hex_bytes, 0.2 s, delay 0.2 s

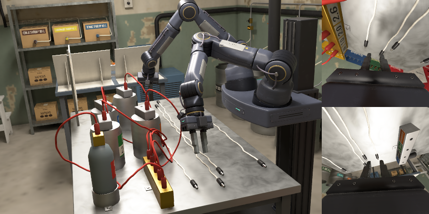R -111 511 1871, -13 86 49, -99 -10 -9, 25. L 106 544 1150, 7 86 -50, 87 19 45, 25. Base. Camera 1447, -2 31 95, 100 7 0

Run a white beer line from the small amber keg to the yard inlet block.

8208079A87EB71D751C4D83180C8D57FF703939C4C800800800
